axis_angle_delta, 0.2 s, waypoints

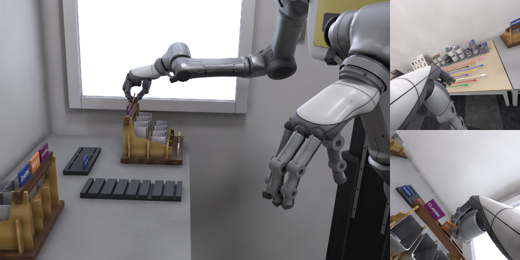R 280 -765 205, 9 -41 -91, 88 -39 27, 1, tips 17 42 134, 25 59 135, 7 58 135, -11 47 60. L 445 199 322, 0 0 -100, -100 0 0, 104, tips 9 10 133, 25 -112 135, 6 -113 135, -11 -113 131. Base. Camera 852 540 560, -51 -80 -31, -85 53 4

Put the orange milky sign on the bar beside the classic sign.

right position: 0.6 0.0 -0.4; rotation: 0.83 0.51 -0.24 12.8; gripper: 0.0; thumb: -0.2 1.0 -0.3; index: -0.1 -0.5 -0.2; middle: -0.1 -0.4 -0.2; ring: 0.0 -0.1 0.0
left position: 0.0 0.0 0.0; rotation: -0.68 -0.73 0.00 0.1
base: 0.0 0.0 0.0
